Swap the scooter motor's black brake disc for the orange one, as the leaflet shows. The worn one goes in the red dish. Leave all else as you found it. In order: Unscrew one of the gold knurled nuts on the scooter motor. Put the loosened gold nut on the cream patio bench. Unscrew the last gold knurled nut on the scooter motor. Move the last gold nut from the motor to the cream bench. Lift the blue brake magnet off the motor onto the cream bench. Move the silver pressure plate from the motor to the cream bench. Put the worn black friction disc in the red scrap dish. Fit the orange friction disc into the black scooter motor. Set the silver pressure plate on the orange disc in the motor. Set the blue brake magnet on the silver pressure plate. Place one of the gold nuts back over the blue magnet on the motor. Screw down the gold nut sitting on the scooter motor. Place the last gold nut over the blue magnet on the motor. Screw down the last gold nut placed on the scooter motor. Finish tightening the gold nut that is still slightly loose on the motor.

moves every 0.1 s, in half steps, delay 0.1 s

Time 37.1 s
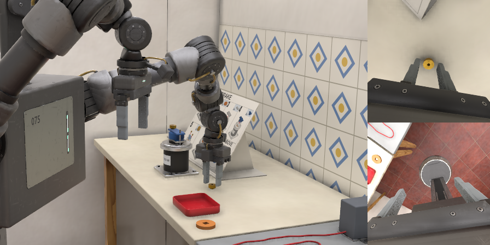C511 R473570571500600500470500404110e456496509 L527644722500600500575500434038e514534673

L471406546500580500500
L466408557500592500500
L462414561498596502500
L462418563498598502500
L461424565500596500500
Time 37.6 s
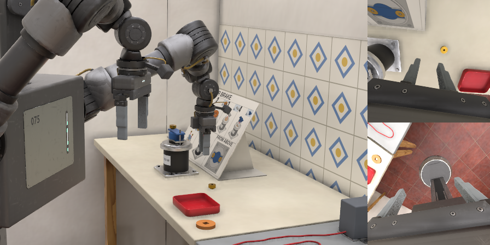C511 R473570570500600500471500404110e456496509 L518620736500600500504500400038e508526679

L459430569500596500500e460482555
L455436571500598500500e443470564
L451444578500598500500e431472571
L448456586500596500500e423482578
L445468592500596500500e416496586
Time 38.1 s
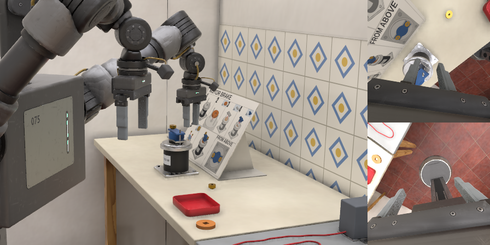C511 R473570570500600500470500404110e456496509 L506602755500600500424500435038e492520696

L445490592500590500500e418520590
L448516588500582500500e426542584
L464542563500558500500e454546557
L480556534502532500500
L493554513502514500500
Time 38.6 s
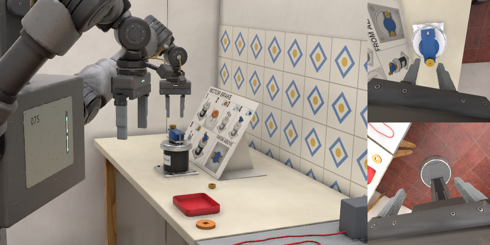C511 R473570571500600500471500404110e456496509 L494605776500600499400500500038e476529715

L500542502
L500524498
hold
hold
L500498500
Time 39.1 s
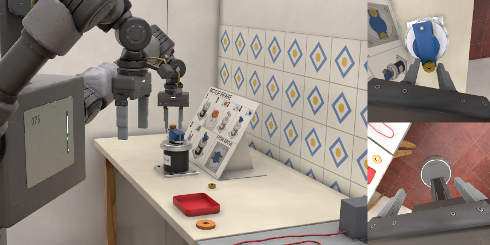C511 R473570571500600500470500404110e456496509 L493613777500600500400500504038e478533715

L500498500500500500473
hold
L500500500
hold
hold
